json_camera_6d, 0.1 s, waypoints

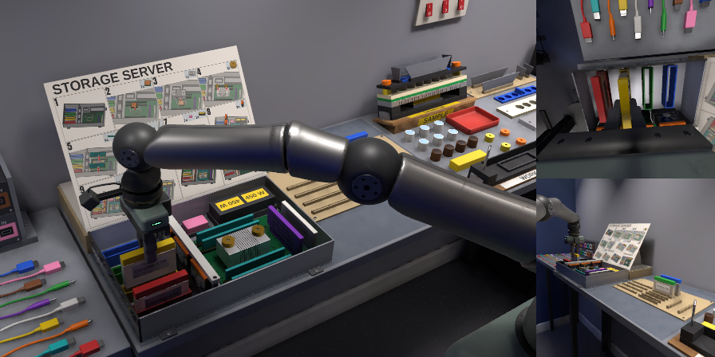R -216 132 1064, -5 82 57, -53 -50 68, 15. Camera 825, 4 -82 -57
{"arm": {"position": [-0.216, 0.132, 1.064], "rotation": [-0.847, 0.272, -0.457, -0.530, -0.505, 0.682], "gripper": 0.015}}

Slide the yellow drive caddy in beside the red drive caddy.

{"arm": {"position": [-0.215, 0.132, 1.063], "rotation": [-0.854, 0.263, -0.448, -0.518, -0.507, 0.689], "gripper": 0.000}}
